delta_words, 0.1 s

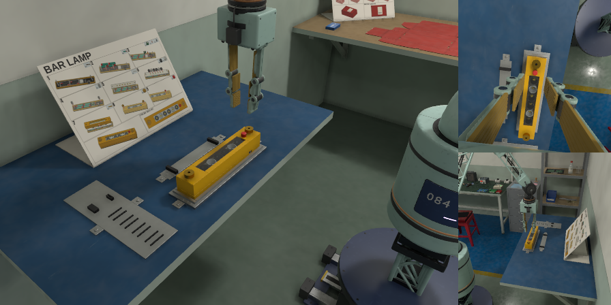R 40 452 884, 0 100 0, 80 0 -61, 44. Base. Camera 1408, 0 58 82, 100 0 0

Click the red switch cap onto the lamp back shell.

done
